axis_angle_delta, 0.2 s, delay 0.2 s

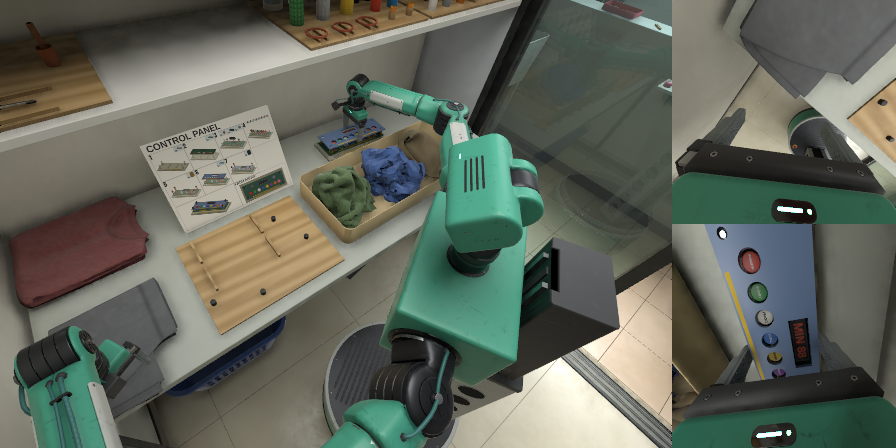R 540 -704 908, 0 0 -100, 84 -54 0, 93. L 584 442 1021, 1 0 -100, 0 -100 0, 110. Base. Camera 180 417 1752, 20 -59 -78, -91 -40 6

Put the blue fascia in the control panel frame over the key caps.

right position: 0.0 0.0 -1.3; gripper: 8.3
left position: 0.0 0.0 0.0; rotation: -0.99 -0.11 0.07 0.1
base: 0.0 0.0 0.0
